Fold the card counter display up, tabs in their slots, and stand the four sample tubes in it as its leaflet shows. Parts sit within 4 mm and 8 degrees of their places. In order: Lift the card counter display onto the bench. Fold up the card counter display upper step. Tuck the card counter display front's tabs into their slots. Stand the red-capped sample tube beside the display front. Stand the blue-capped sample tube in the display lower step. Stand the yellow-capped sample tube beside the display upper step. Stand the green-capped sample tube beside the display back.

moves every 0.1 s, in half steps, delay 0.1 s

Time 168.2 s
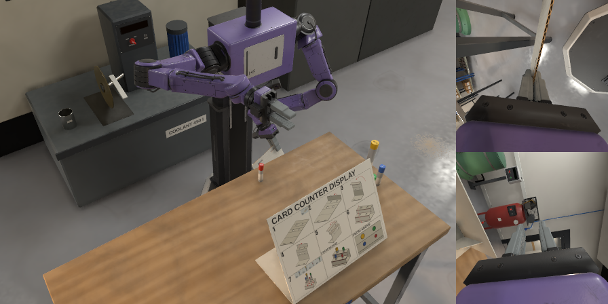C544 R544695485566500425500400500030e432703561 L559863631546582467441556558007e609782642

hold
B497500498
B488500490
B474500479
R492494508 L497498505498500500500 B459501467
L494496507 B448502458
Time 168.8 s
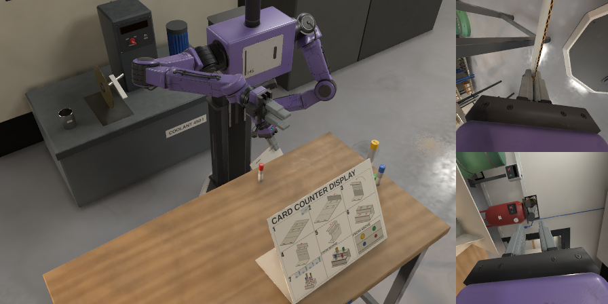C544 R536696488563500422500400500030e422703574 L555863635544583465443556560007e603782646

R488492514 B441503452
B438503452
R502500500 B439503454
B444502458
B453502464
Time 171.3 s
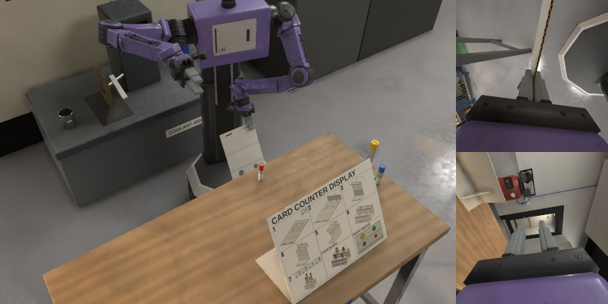C544 R478697531548500412502400501030e388704633 L528857664524586455453551572007e586775659

R544536523498478508500 L497400413500502549500e595372466
R545536526498478508500 L500398403500500549500e595366483
R548536529498478510500 L501396397500498548500e596368503
R550536529498478508500 L504398394502498548500e592370521
R552536530498480508500 L505398390503496546500e584382535
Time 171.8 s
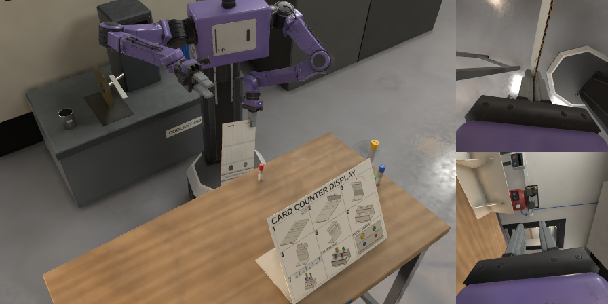C544 R487705536561503421508400503030e388705632 L528836645490589456439529573007e608746654

R552538530499480506500 L507398388503494546500
R552538532497480505500 L509396389503492546500
R549538533497482505500 L511396389502490548500
R549538533497482505500 L513396390504490549500
R547538534499484506500 L514396394504488549500e535430548
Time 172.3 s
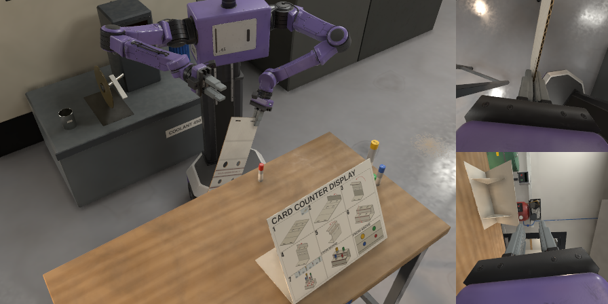C544 R497713542571504429512401506030e390708629 L530816624465583457430507571007e621726663

R547536534499484504500 L518398397506488549500
R547536536497486503500 L518400405506486551500
R545538536498486501500 L520402412506484549500
R543540535498488501500 L520408420506482549500
R542540537500488500500 L522412429509482548500
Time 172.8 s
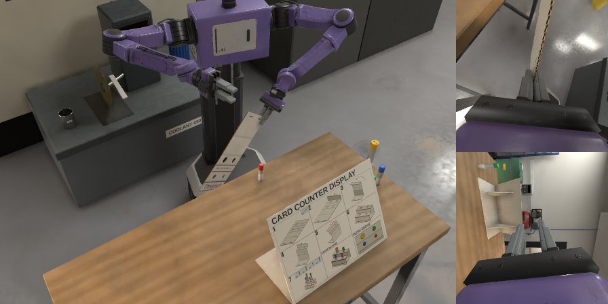C544 R507720549577505437514401509030e392711625 L533796605443570457426479564007e622710668

R540540539500490500500 L526418438509480548500
R538540538500492500500 L530420446509480546500
R535540540500492500500 L530428456509478546500
R535542542 L529434468511478546500
R533542541500496498500 L528442478511478546500
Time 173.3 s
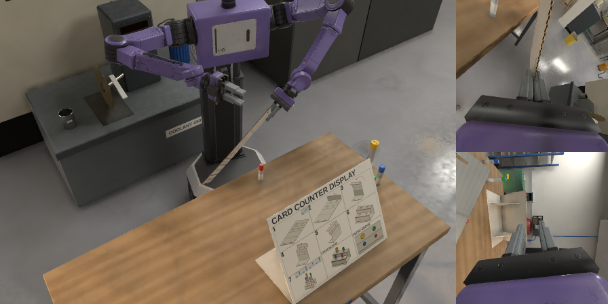C544 R514728556581506442514401510030e394716622 L538781593430552452429452551007e614693668

R531544541 L531446485513478547500
R527546540501498496500 L529452493514480545500
R525546541501500494500 L530456497514478545500
R521548540503504495500 L528462503514478545500
R517548539504506493500 L529468509514478545500
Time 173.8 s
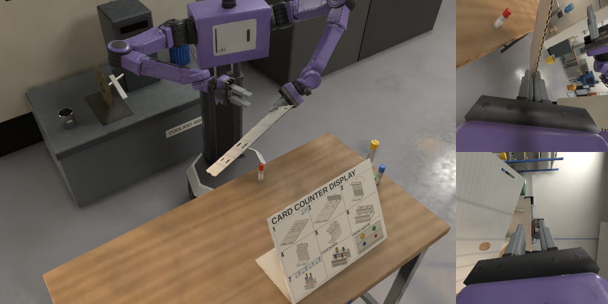C544 R520737564582504443511401509030e396721619 L544771591424534445441427536007e619695674

R515550537506510493500 L530472514514478543500
R513550532506514493500 L529476516514478543500e540536545
R508546525506518493500 L529480517514476543500
R503542519504520491500 L528484519514476543500
R501538511504520491500 L528488519516476543500
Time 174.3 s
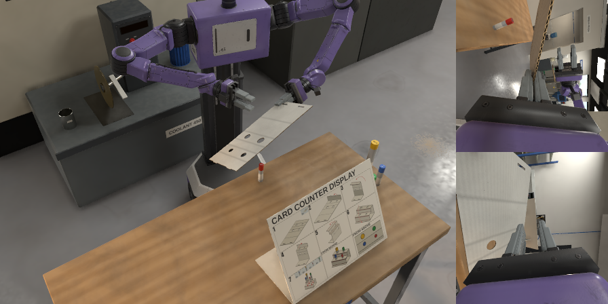C544 R523747571577503436507400505030e400725615 L550765594426518435461410520007e627702683

R500532506504520493500 L528490519516478543500
R500528500504522493500e530524479 L527492517516478543500
R499524496504522493500e528524480 L530498514514478543500
R500520490504522493500 L538506505513480538500
R499516487503520495500 L544514497512482534500
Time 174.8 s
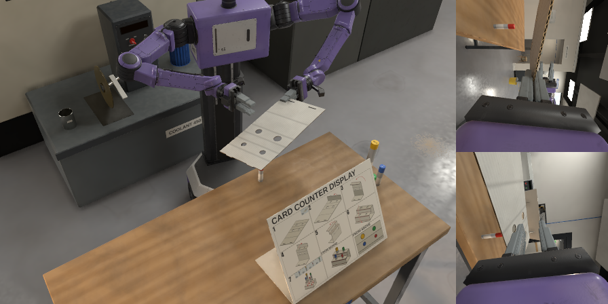C544 R523753571567500426502400501030e406730611 L555764597434505425487401505007e632709690

R500512492503516497500 L537514493509488523500
hold
hold
R498500500
hold
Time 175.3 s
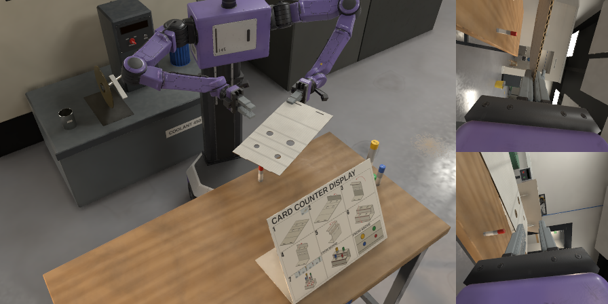C544 R523755570561500421500400500030e409731609 L561766596439500421500400500007e632711691

hold
R506528493500500498500
R510556486503500497500
R516574479
R519570472503502497500
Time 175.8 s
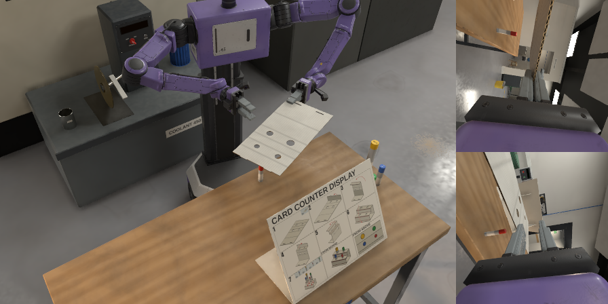C544 R524760569561500420499400499030e411734608 L561766596439500421500400500007e632711691

R527548466502502499500
R534526457
R537510452
R537504450
R528500464
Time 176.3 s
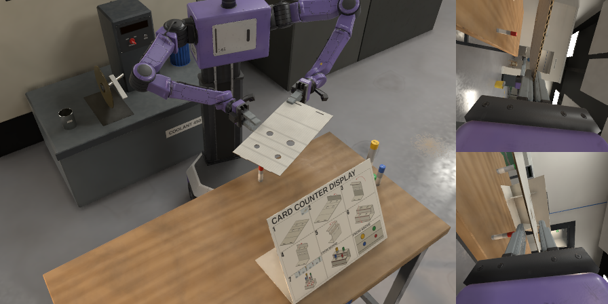C544 R529767562560501420498400498030e418736605 L561766596439500421500400500007e632711691

R516500479
hold
R500498498500500500470
hold
R500500500
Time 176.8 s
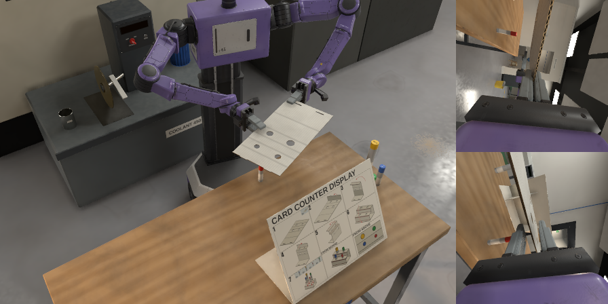C544 R532767557560501420498400498015e421736604 L561766596439500421500400500007e632711691

hold
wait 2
L500498500500500500534
hold
hold
L500500500
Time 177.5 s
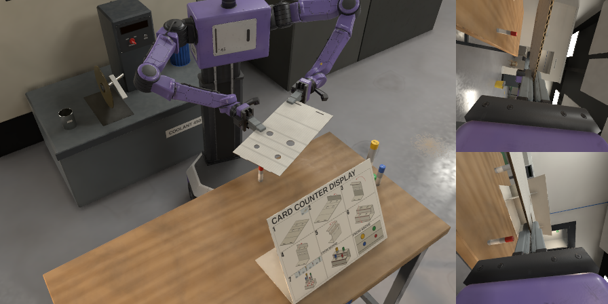C544 R532767557560501420498400498006e421736604 L561766596439501421500400499007e632711691

hold
hold
hold
hold
L517500521
L546500557
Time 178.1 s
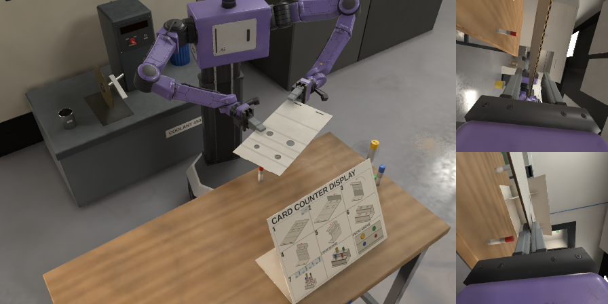C544 R532767557560501420498400498006e421736604 L561766596439500421500400500041e632711691

R502500500498500501500 L562494575505494505500
R506500500492504506500e509508498 L554484565513486514500
R509500498489506510500 L534476535523480522500
R510502494487508511500 L519476505528476528500
R509504490485508511500 L513482483532476529500
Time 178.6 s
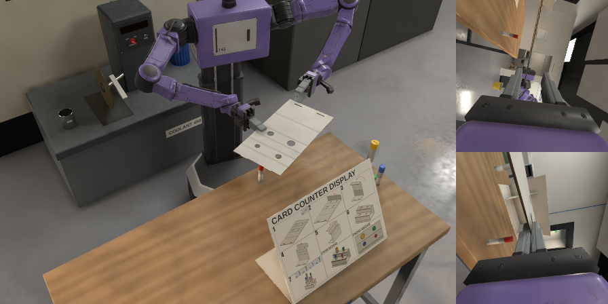C544 R533767557558500419502400502006e423737603 L571764607445503417507401492041e635713712

R508504492484508513500 L512486470534474527500e498498510
R512502495486508513500 L512490462534474527500e498484485
R511498497486508513500 L509494457534474527500
R512498495487506511500 L506500450535476525500
R510500494487506511500 L504504441535476525500
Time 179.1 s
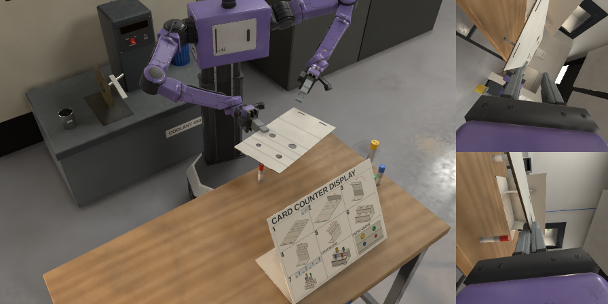C544 R535768556554496416511401511006e429737602 L573761600459513410529408473041e634708708

R508502492487506509500 L504508435537476526500
R508504494489508510500 L505510431537474526500
R509504496489508510500 L505514431537474526500
R509504496489508512500 L505516431537474524500
R509504496489506512500 L505518431537476524500
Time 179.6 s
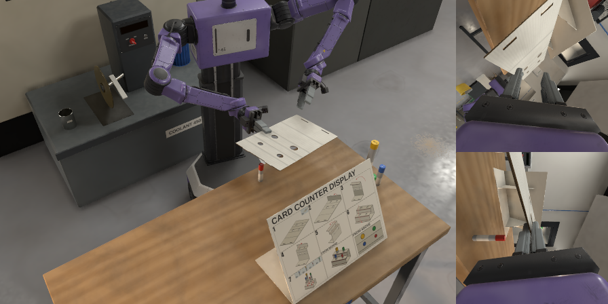C544 R537768554550493414518403518006e433738601 L574763587470530409550424459041e625693690

R508504494491506510500 L505520431537476524500
R508504494491506510500 L506522434537476524500
R509504496491508510500 L505524437537476524500
R509504496489508510500 L507526440537476524500
R509504496489508510500 L506526444537476524500
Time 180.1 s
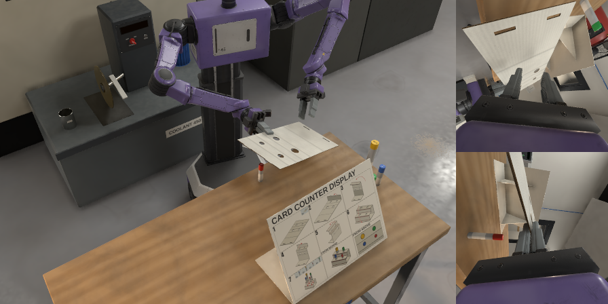C544 R539769553547491412527407524006e438739601 L575768574478549415568445451041e614685675

R509504496491506510500 L507528448537478524500
R508504494491506510500 L506528450537478524500
R509504496491506510500 L505530454539478524500
R509504496491506510500 L504530458539478524500
R509504496491508510500 L503530464539478524500
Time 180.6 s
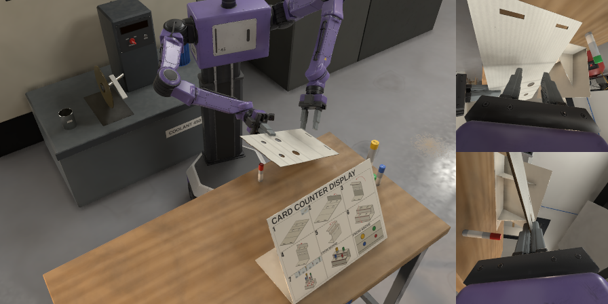C544 R541770552543488411534410528006e442739600 L577774563481566427583471452041e602683664

R509504496491508510500 L501530469537478524500
R510504494491508510500 L497534470535480523500
R509504496493506511500 L493544469534480521500
R512506493490508514500 L500562469529482516500
R517508490486512521500 L519590474521480507500
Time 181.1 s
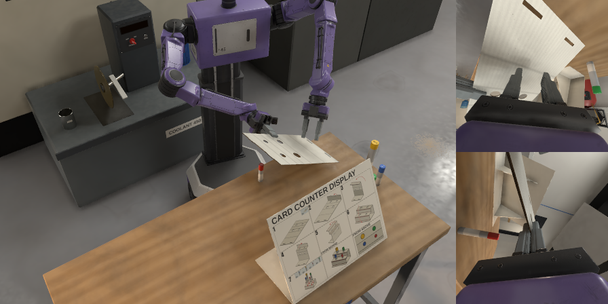C544 R543771551540486409542415531006e447740600 L577781557478579443592497460041e591687653

R517510488480514530500e540510504 L530598481516480500500
R515510491477510535500 L528592488514478495500
R509510496474506539500 L514568493512478495500
R506510501473502541500 L498548493510480494500
R507512506473500541500 L489536493507486496500
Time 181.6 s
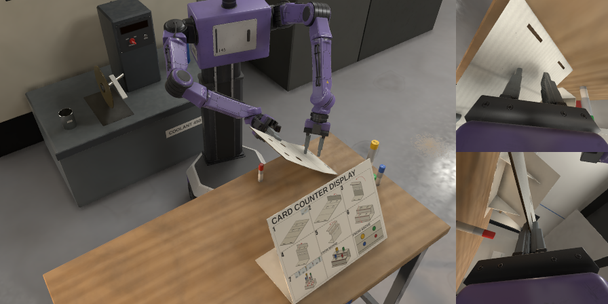C544 R545773549537481409561431539006e453741601 L580797553485585450596501474041e584697644

R511514507473500541500 L489536493
R515518508475500543500 L491536494
R518522509475500543500e514504503 L493536494
R520524511475500543500 L495536497
R524528512475500543500 L497536497
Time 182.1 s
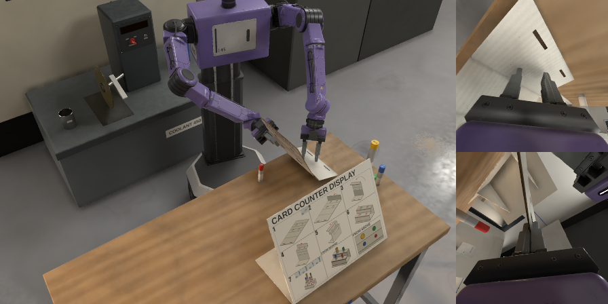C544 R547777551543476413577459549006e456741602 L578803552488587451598501478041e580701642

R527526515475500543500 L499534498
R529522517475500543500 L500530500
R532514518475500543500 L502522500
R532506518475500543500
R534502521475500543500
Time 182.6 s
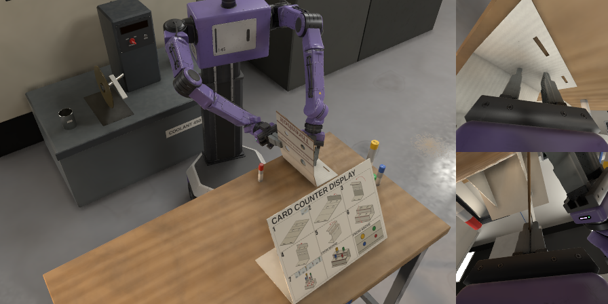C544 R552781554549474417584488553006e461741602 L578807551488586451598501479040e580704641

R534504519475500543500 L502510500500500498500
R536506521474498545500
R534510519474500545500e520490503
R529512516478500538500e514494503
hold
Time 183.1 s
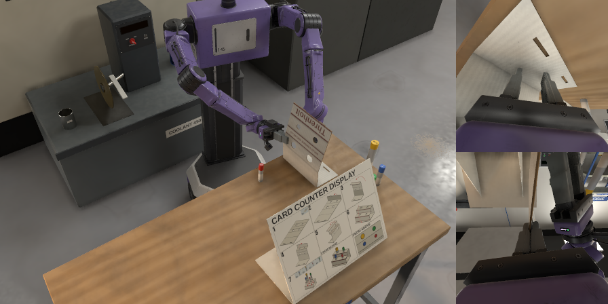C544 R559780559557474422582525552006e466738603 L578807551489586451598500479040e580704640

hold
hold
hold
hold
R499510496501500502500 L509492504489492501496
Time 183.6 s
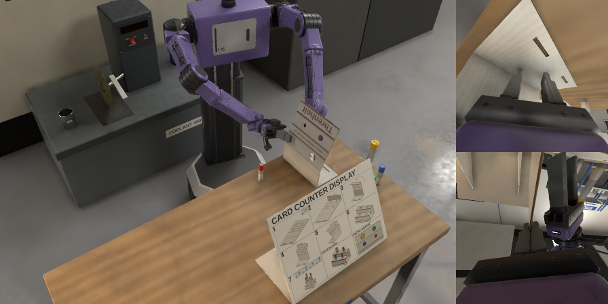C544 R561780560559474423580533550006e467738603 L578807551489586450598500479040e580704640

L518474511477484502500
L523456516467478502500
L521442522460476502500
L515440529460474502500e581462553
L511436532460474504500
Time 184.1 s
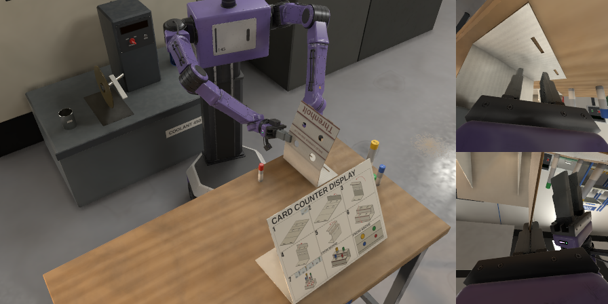C544 R561780560559475424579534551006e467738603 L581800555496574433600498492036e590696647

L505434536460474504500
R499510498 L502430542460474504500
L497428545460474504500
L492426548460472504500
L488424548460472504500
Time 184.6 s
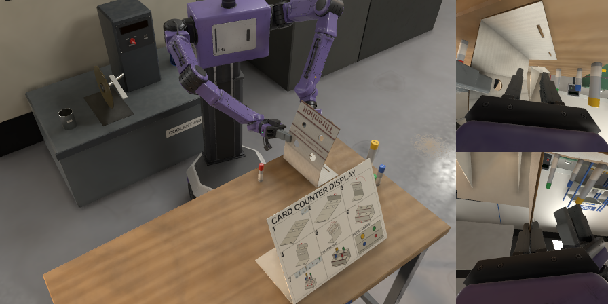C544 R561780560559474424579534550006e467738603 L581786564508553416599501511036e602692657

L483424549462472505500
L480424548461470507500
L476422548461470507500
L470424544461470507500
L467424541462470505500
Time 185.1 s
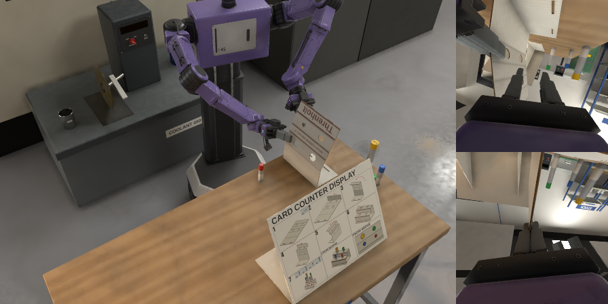C544 R561780560559474424579534550006e467738603 L577770574524531408595511529036e599686659

L463426534463470507500
L460428527463468507500
L458430518463468509500
L457436508465468510500
L455444491467470508500
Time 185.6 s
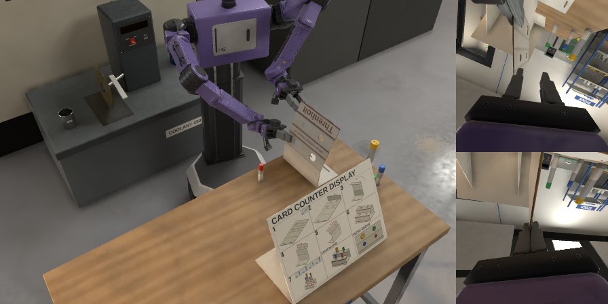C544 R561780560559474424579534550006e467738603 L569756580543509410586525544036e585681655

L460456471473472508500
L484472449480480505500e466522473
L513486433
R499510498 L535496428
L540500438
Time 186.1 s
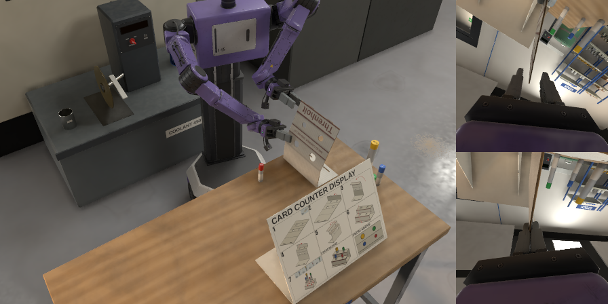C544 R561780560559474424579534550006e467738603 L567750571554500416579534551036e578684650

L530500456
hold
hold
L501502496502500500464
hold
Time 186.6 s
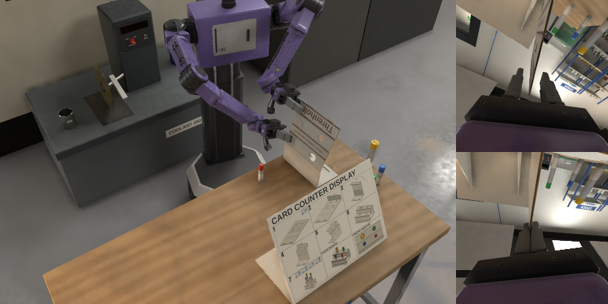C544 R561780560559474424579534550006e467738603 L571749565554499416579534550035e581686649

hold
hold
R499510498501500504500 L502504499
R500510500494500515500 L510508502500500502500
R504512501485500527500 L520512509499500504500
R505514503479502536500 L527518515497500503500
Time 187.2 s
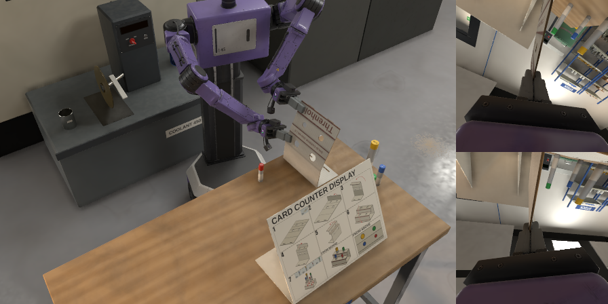C544 R561780560560475424578537550006e467737603 L571750566554500416579535551007e581686650

R507516504477502542500 L531522516497500503500
R507516504475502543500 L531524516497500505500
R507518504475500543500 L529526516
R508518502474500545500 L527528515499500504500
R506520501477500544500e506484500 L526530513499500504500
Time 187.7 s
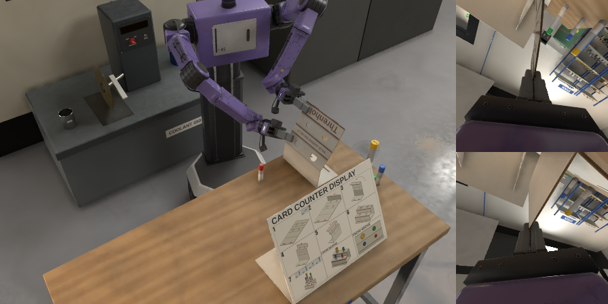C544 R563781561565478428567562542006e468734603 L576753569554500416578538550007e584686650

R506520501474502545500e502480500 L526534513499500504500
R506520501477502544500 L524534512499500506500
R506522501475502543500 L522536510
R506522501477502544500 L520538509497500503500
R504522501477500544500 L518540509497500503500
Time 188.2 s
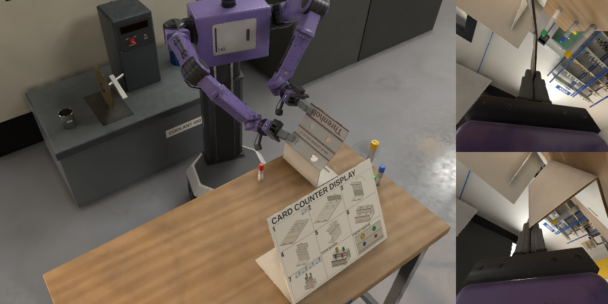C544 R564783562571485431543586526006e470728603 L582759573554500416577542549007e586689649

R504524501477500544500 L517540506497500503500
R504524501475500543500 L513542505499500504500e505526489
R504524501475502543500 L512542503499500504500e505528487
R504524501475502543500 L510542502499500504500e503530486
R504524501477502542500 L508540502499500504500
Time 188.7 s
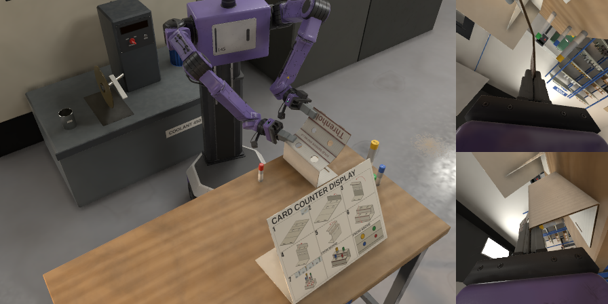C544 R565786562574494433516598509006e472723604 L585766575554500416575546548007e588694647

R504520501484500531500 L504532501
hold
hold
hold
hold
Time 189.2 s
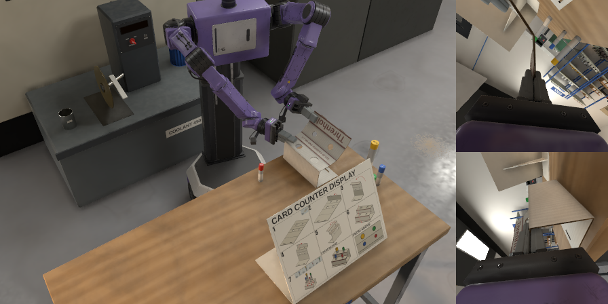C544 R565787562574499433500600499006e474721605 L586770575554500416574547548007e587696646

R504512501 L483506487503500495500
R508512502 L470510478506500491500
R509512504 L468516478500500500500
L476524482490502516500
L488526489480502532500
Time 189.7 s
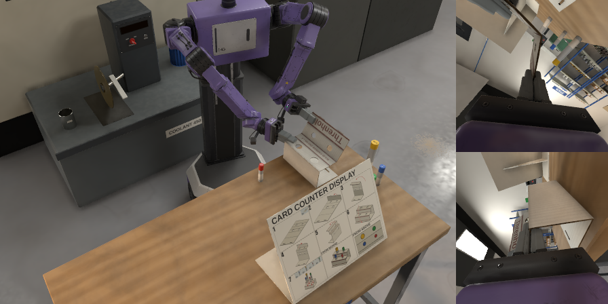C544 R565787562574499433499600498006e474721605 L583771574555500416575545549007e585698644

L499526496475502541500
R511510505505500497500 L504524499472502545500
L504524501469502548500
L504524501469500548500
L502524500469500550500
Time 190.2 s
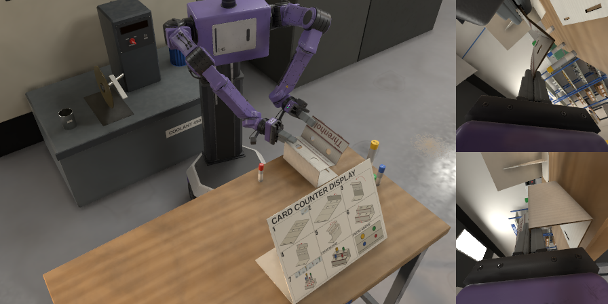C544 R565787562574500433498600498006e474720605 L584775574553499415561569538007e590703644

L502524499471500550500
L500524498471500550500
L499526498471500550500e532542504
L499526498471500550500
L497528497471500548500
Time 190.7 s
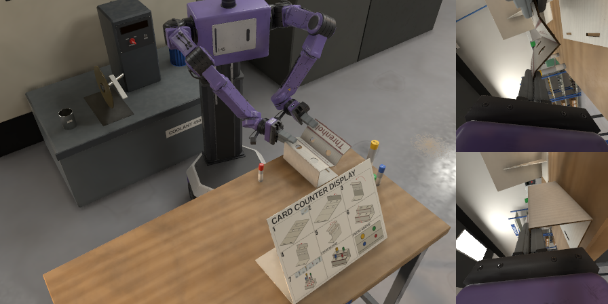C544 R565787562574500433498600498006e474720605 L587779576554499416536590522007e596710645

L497526495471500548500
L495526495471500548500
R512510509 L493524494471500548500
L491524494471500550500
L489524493471500548500
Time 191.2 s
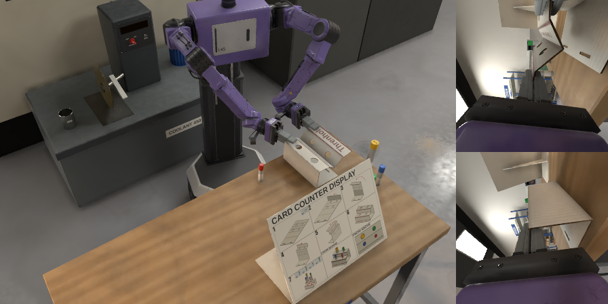C544 R565787562574500433499600499006e474720605 L588785576554499416508600504007e601717646

L490524491471500548500
L490522491469500548500
L490522491470500546500
L488522491470500546500
L488522491472500545500
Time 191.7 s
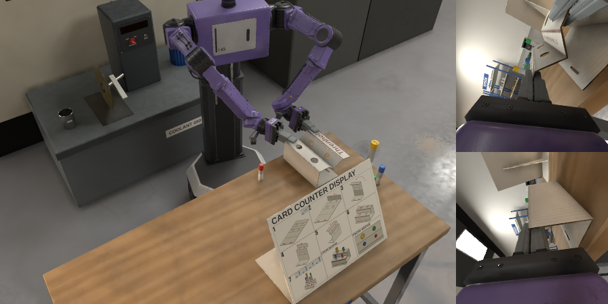C544 R565787562574500433499600498006e474721605 L587789576554500416476596485007e604724647

L486520490472500547500
L486518490472500547500
L484518490472500547500
L482518489472500545500
L482518489472500545500e504540507
